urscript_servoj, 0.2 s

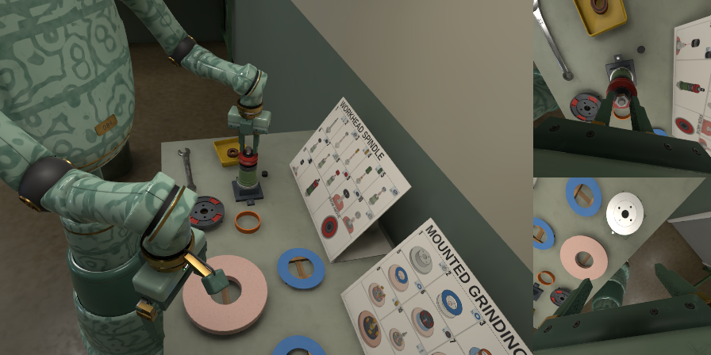R joints 30 -9 10 89 96 159 100, 469 -239 278, 0 0 -100, 0 -100 0, 110. L joints 5 32 -19 105 74 -121 -13, 344 296 177, 0 0 -100, 98 19 0, 28. Torso joints 605. Base. Camera 684 -469 811, -25 70 -67, 92 39 6
servoj([0.5284, -0.1602, 0.1687, 1.5475, 1.6832, 2.7688, 1.7493]) # right
rq_move(0) # right
servoj([0.0953, 0.5670, -0.3374, 1.8387, 1.2838, -2.1035, -0.2305]) # left
rq_move(189) # left
set_torso([0.605])
set_base([0.000, 0.000, 0.0000])

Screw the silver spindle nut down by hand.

servoj([0.5285, -0.1601, 0.1689, 1.5466, 1.6858, 2.7659, 1.7520]) # right
servoj([0.0776, 0.5056, -0.2781, 1.8362, 1.2613, -2.1670, 0.2423]) # left
